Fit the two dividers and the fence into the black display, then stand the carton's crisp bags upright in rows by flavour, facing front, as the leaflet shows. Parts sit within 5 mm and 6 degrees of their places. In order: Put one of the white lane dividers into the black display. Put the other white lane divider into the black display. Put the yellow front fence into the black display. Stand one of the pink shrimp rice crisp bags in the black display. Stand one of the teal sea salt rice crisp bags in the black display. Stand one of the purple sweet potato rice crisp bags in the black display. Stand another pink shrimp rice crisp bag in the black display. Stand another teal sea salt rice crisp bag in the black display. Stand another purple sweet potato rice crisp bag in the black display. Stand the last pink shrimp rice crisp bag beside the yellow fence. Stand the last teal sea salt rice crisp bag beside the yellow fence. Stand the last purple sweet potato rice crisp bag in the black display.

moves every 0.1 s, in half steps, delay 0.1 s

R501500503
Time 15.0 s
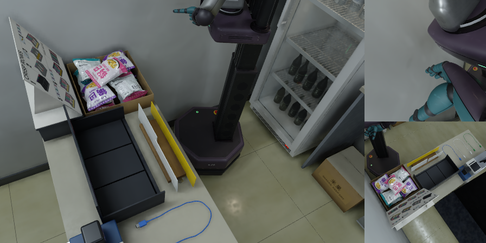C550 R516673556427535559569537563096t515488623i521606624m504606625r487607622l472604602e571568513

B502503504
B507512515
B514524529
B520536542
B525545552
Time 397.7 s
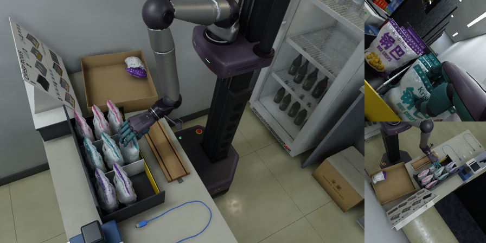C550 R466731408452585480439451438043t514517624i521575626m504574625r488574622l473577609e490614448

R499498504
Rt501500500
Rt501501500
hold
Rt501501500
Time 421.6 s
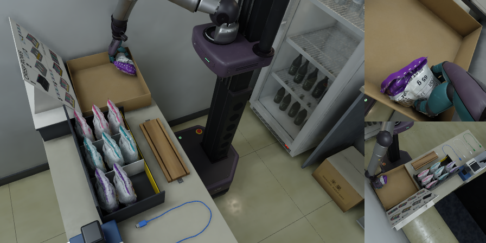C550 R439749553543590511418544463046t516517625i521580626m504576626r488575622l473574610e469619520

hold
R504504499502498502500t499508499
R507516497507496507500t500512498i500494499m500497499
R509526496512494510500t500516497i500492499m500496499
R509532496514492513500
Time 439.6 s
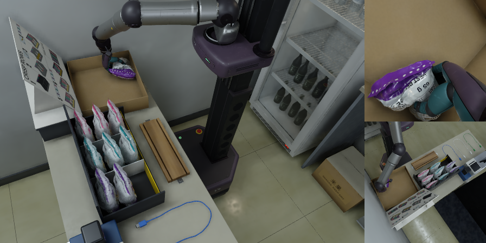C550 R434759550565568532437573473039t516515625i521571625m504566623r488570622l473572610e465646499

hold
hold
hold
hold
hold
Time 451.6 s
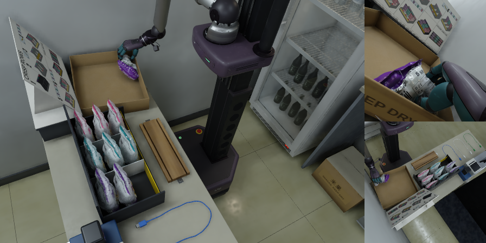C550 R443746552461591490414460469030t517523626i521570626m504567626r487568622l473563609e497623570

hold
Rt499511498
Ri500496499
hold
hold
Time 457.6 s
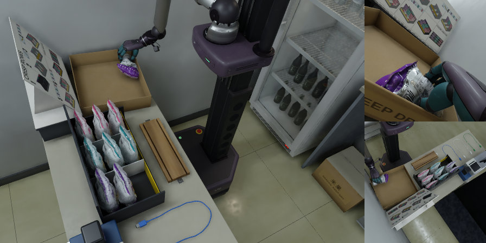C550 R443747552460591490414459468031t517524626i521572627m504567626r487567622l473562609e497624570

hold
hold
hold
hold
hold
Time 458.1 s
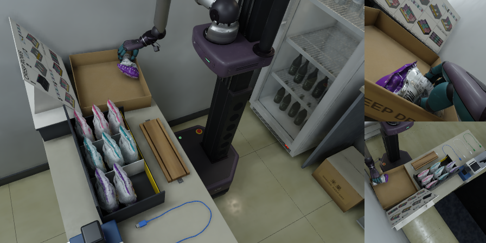C550 R443747552460591490414459468031t517524626i521572627m504567626r487567622l473562609e497624570

hold
hold
hold
hold
hold
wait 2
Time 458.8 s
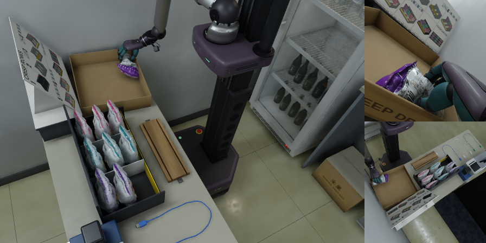C550 R443747552460591490414459468031t517524626i521572627m504567626r487567622l473562609e497624570

hold
hold
hold
hold
hold
Rt499512498
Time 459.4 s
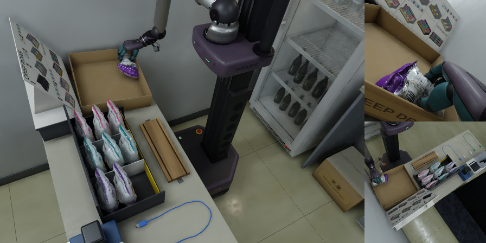C550 R443747552460591490414459468031t516524626i521572627m504568626r487567622l473562609e497624570

hold
hold
hold
Rt499511498
Rt499510498
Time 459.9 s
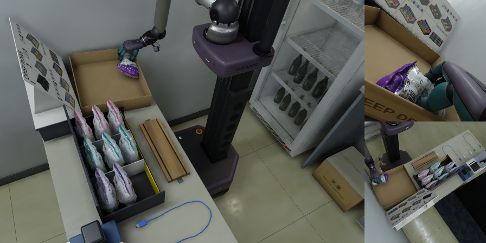C550 R443747552460591490414459468030t516525626i521572627m504568626r487567622l473562609e497624570

hold
hold
Rt499511498i500493498
Ri500492498
Rt499512498
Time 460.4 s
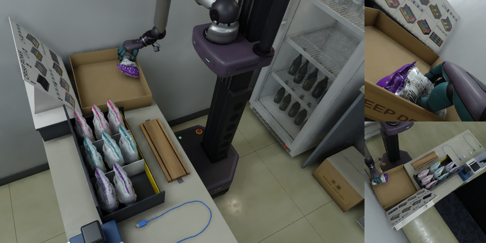C550 R443747552460591490414459468030t517525626i521572626m504568626r487567622l473562609e497624570

Rt499515497i500491498m500495498
Rt499517496i500490498
Rt499515496
Rt499514497
Rt499512497i500491498
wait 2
Ri500492498
hold
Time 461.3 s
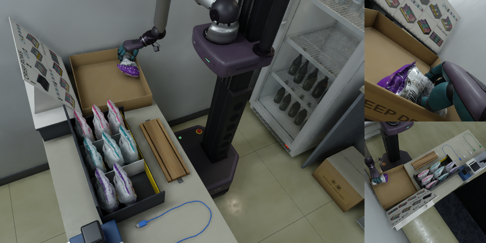C550 R443747552460591490414459468027t516527625i521571626m504567626r487567622l473562609e497624570

hold
Rt499513497i500491498
Rt499514497
Ri500490498m500495498
hold
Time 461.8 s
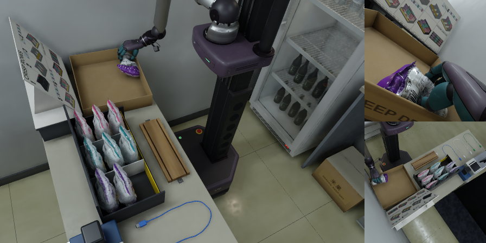C550 R443747552460591490414459468026t516528625i521571626m504567626r487567622l473562609e497624570

Ri500491498
Rt499512497
Rm500496499
Rt499511498i500492499
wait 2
Rt499510498i500492498
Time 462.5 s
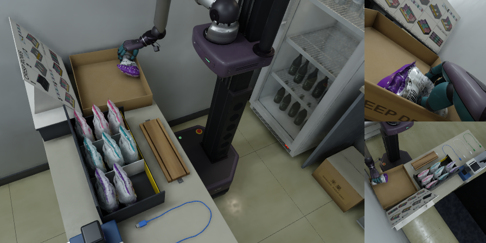C550 R443747552460591490414459468027t516527625i521572627m504567626r487567622l473562609e497624570

Rt499509498i500493498
Rm500496498
Rt499508498
hold
Rt499510498
Rt499515497i500490498m500495499
Rt499519495i500488497m500494498r501499500
hold
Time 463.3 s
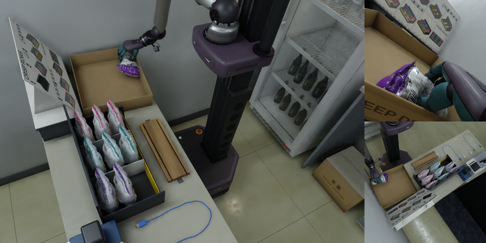C550 R443747552460591490414459468028t517526625i521572626m505568626r487567622l473562609e497624570

Rt499515496i500490498
Rt499513497
hold
Rt499512497
Rt499511497i500491498m499496498
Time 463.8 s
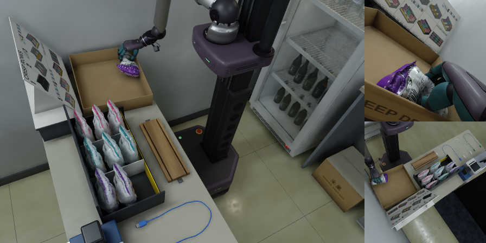C550 R443747552460591490414459468025t517529625i521571626m505567626r488567622l473562609e497624570

Rt499510498
Ri500492498m500496499
Rt499512497i500491498
Rt499514497i500490498m500495498
hold
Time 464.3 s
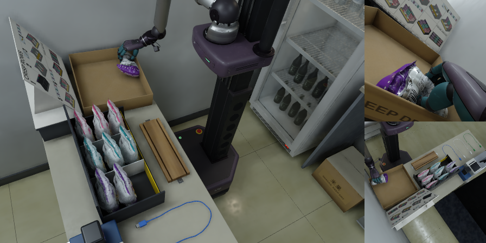C550 R443747552460591490414459468027t517528625i520572626m504568627r488567622l473562609e497624570

Rt499513497
Rt499512497i500491498
Rt499511497
Rt499510498m500496499
Ri501492499
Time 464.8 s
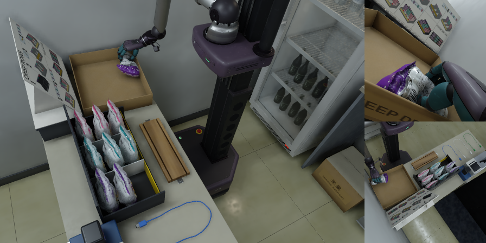C550 R443747552460591490414459468026t517529625i520571626m504567626r488567622l473562609e497624570

Rt499511497i501491498
hold
Rt499510498i500492498
hold
Rt499513497i500490498m500495498
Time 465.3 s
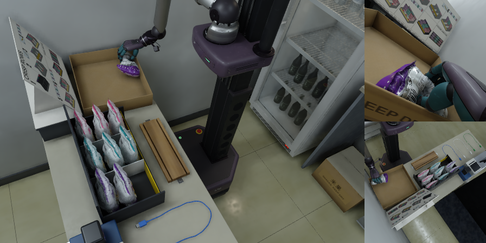C550 R443747552460591490414459468026t517529625i521571626m504567627r488567622l473562609e497624570

hold
Rt499513497i500491498
Rt499511498
Rt499509498i500492498m500496498
hold
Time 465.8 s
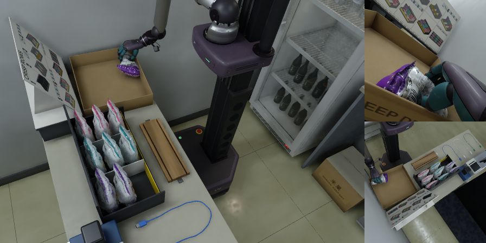C550 R443747552460591490414459468025t516529625i521571626m504567627r488567622l473562609e497624570

Rt499508498i500493498
hold
Rt500511498i500491498m500495498
Rt500515497i500489498m500494498r500498499
Rt501520494i500486497m500493497
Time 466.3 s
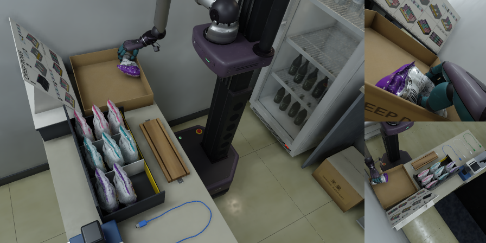C550 R443747552460591490414459468026t516529625i521572626m504567627r488567622l473562609e497624570

hold
Rt500514496i499489498m500494498r500499500
Rt500509498i499491498m500495498r500499500
Rt499507498i500492498m500496498
Rt499506499i500493498m500496498r500499500
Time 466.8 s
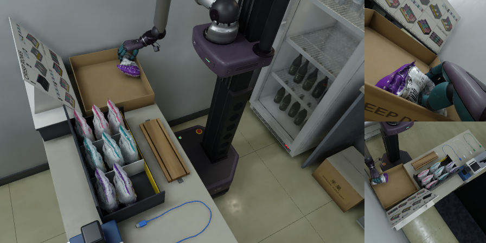C550 R443747552460591490414459468021t516532624i521571626m504567627r488568622l473562609e497624570

Rt499506499
Rt500506499i500493499
hold
Rt500508498m500496498
hold
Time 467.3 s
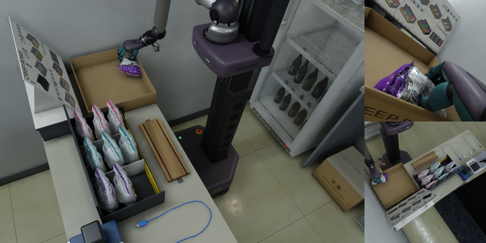C550 R443747552460591490414459468026t516529625i521572627m504568627r488568622l473562609e497624570

hold
Rt500510498i500492498
Rt500513497i500490498m500494498r500498499
Rt500515497
Rt500516496i499489497
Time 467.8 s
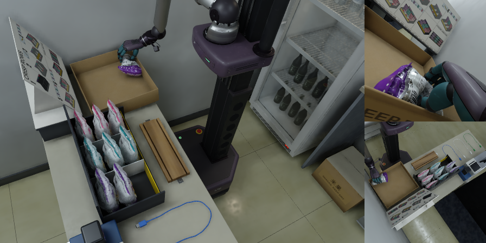C550 R443747552460591490414459468027t516528625i521571627m504568627r488567622l473562609e497624570

hold
Rt500512497i500491498
Rt500509498i500493498m501495498r500501500
Rt500508498
hold
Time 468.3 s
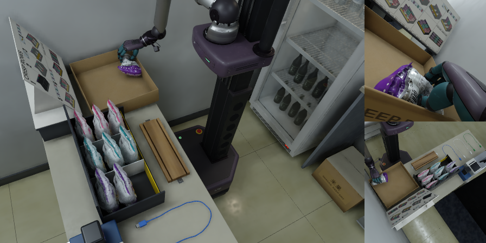C550 R443747552460591490415459468024t516530625i521571626m504568627r488566621l473562609e497624570

hold
Rt500513497i500491498m500494498
Rt500516496i500489498
hold
Rm500494498
Rt500513497i500491498
Rt500511497i500492498m500495498
Rt500509498i500493498
Rt500508498m500496498r500501500
Rt500507499i500494499
Rt500509498i499493498
Rt500513497i499491498m500494498
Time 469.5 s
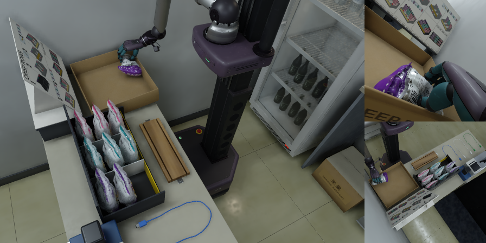C550 R443747552460591490414459468027t516528625i521571626m504568626r488567621l473562609e497624570

hold
Rt500514497i500490498
hold
Ri500491498
Rt500512497
Rt500510498i500492499
Rt500508498i500493498m500495498
Rt500507499i500493499m500496499r500501500
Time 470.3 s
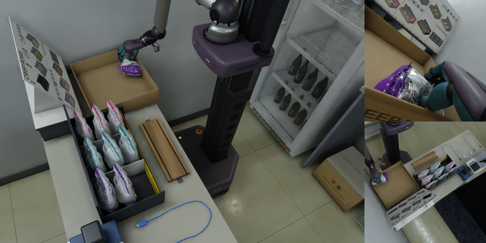C550 R443747552460591490414459468025t515529625i521571626m504568626r488567621l473562609e497624570

Ri500494499
Rt500508499i500494499
Rt500508498
Rr500501500
hold
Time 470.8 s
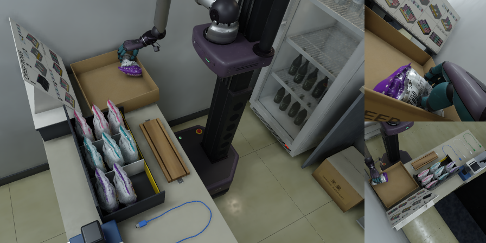C550 R443747552460591490414459468029t515526626i521571627m504568627r488568621l473562609e497624570

hold
Ri500494499
Rt500508499r500501500
hold
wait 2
Rr500501500
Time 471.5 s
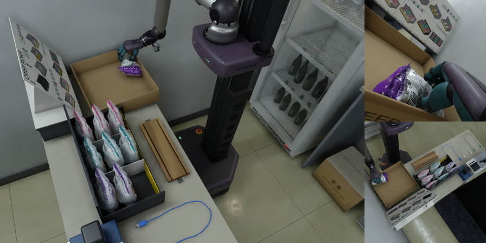C550 R443747552460591490414459468030t515525626i521571627m504568627r487571621l473562609e497624570

hold
hold
hold
Rr500501500
hold
hold
hold
Rr500501500
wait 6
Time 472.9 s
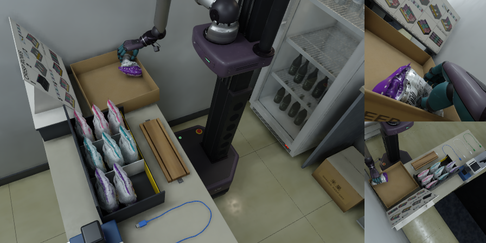C550 R443747552460591490414459468030t515524626i521571627m504568627r487573621l473562609e497624570

hold
hold
hold
hold
hold
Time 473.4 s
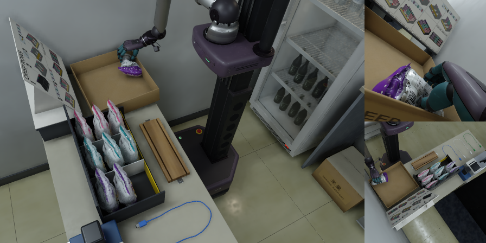C550 R443747552460591490414459468030t515524626i521571627m504568627r487573621l473562609e497624570

hold
hold
hold
hold
hold
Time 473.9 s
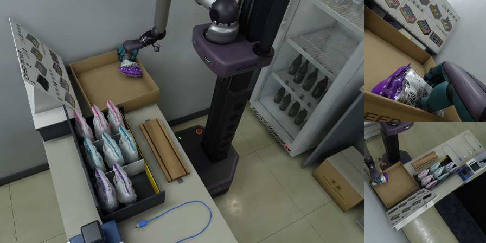C550 R443747552460591490415459468030t515524626i521571627m504568627r487573621l473562609e497624570

hold
hold
hold
hold
hold
hold
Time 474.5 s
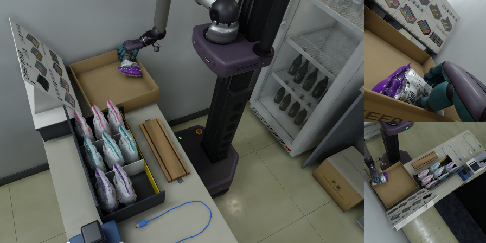C550 R443747552460591490415459468030t515524626i521571627m504568627r487573621l473562609e497624570

hold
hold
R512498502501500492500
R523496506504502487500
R533496510506502481500
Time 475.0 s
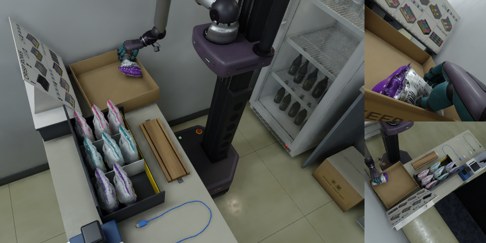C550 R443747552461592490414460468030t515524626i521571627m504568627r487573621l473562609e497624570

R537496511506502479500
R537496509506502479500
R537498509506502479500
R537498511506502481500
R535500510506500481500e500476490
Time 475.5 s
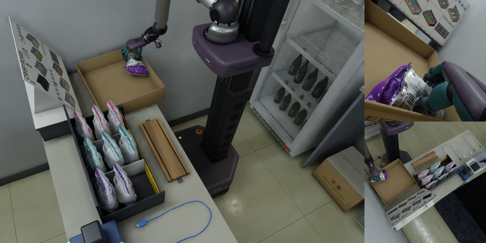C550 R450747555475597495408475469030t515524626i521571627m504568627r487573621l473562609e496616567

R535500508507500483500e501478492
R537502509507500483500
R533506508507500483500
R529510507505500483500
R520516504505500485500
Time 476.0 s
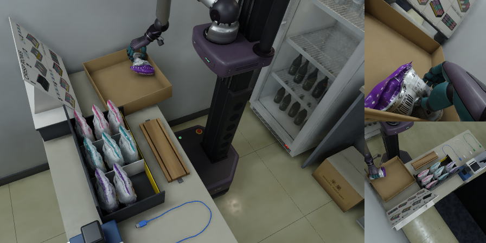C550 R457747557487599499406487468030t514524626i521571627m504568627r487573621l473562609e496612565

R510520502504500487500
R504524499504500489500
R500524498504500491500
R500518498
hold
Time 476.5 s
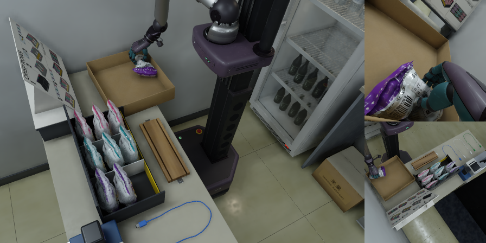C550 R461752558497600502405498468030t514524626i521571627m504568626r487573621l473562609e493614563

hold
hold
hold
hold
hold
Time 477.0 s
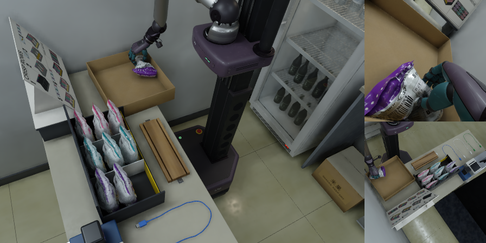C550 R460753558498600503405499468030t514524626i521571626m504568626r487573621l473562609e493614562

R504502499500500498500
hold
hold
Rm500497499
hold
R502500498
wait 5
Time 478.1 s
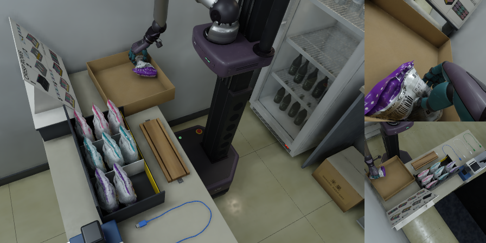C550 R460753558499600503405500468030t515524626i521571626m504568626r487573621l473562609e493614562

hold
hold
hold
hold
hold
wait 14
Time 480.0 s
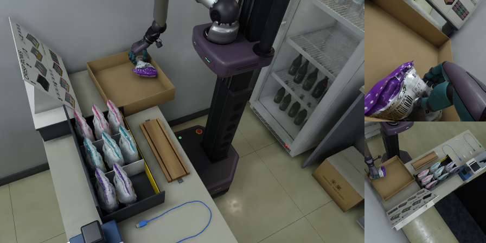C550 R460753558499600503405500468031t515524626i521571626m504568626r487573621l473562609e493614562

hold
hold
hold
hold
hold
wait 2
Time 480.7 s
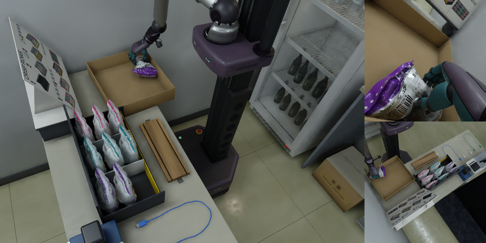C550 R461753558499600503405500468031t515524626i521571626m504568626r487573621l473562609e493614562

hold
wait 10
R499496496i500495499
R495492493t500507498i500496499m500498499l499503500
R492488490t500494499i500506499m500509500r500507500l499515501
R490484490t500501498i500499499m500502499r500498500l500510500
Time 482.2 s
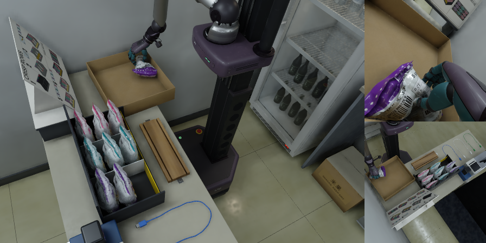C550 R460752558499600503405500468033t515522626i521571626m504568626r487573621l473563609e492614562

R487472492t500491498i500510499m500514499r500509500l499517500
R487462492t499499498i500502499m500505499r500501500l500508500
R484448489t499486498i500515499m500518499r500514500l500515500
R477444484500496500500t499493499i500506500m500505500r500504500l501505500
R458456472500490500500t500491499i500505500m500504500r500505500l501505499
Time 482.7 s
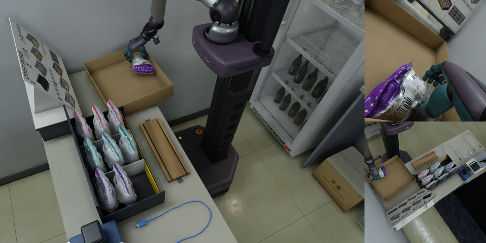C550 R457745556499600503405500468059t514510624i521584625m504585625r487583622l472586610e493608559

R442478463498484500500t501502500i500495500m500495500r500497500l500498499
R427498456498480500500t501506501i500495500m500495501r500497500l499501499
R421512453498478500500t501509501i500498500m500499500r500496500l499498499
R425526456498478500500t501506501i500495500m500496500r500496500l499503498
R436540460498480500500t500505500m500496500l499497498
